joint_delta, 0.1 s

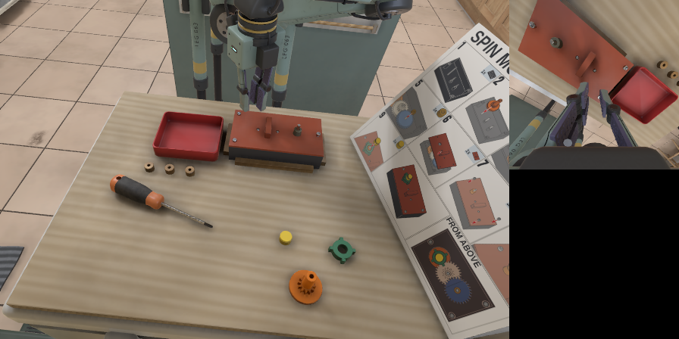R joints -85 107 58 126 56 103 90, 527 87 113, 0 0 -100, 64 -77 0, 18. Torso joints 563. Base. Camera 1032 135 516, -63 -3 -78, -14 99 7

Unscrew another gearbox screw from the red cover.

R525485496516505504751500 T499
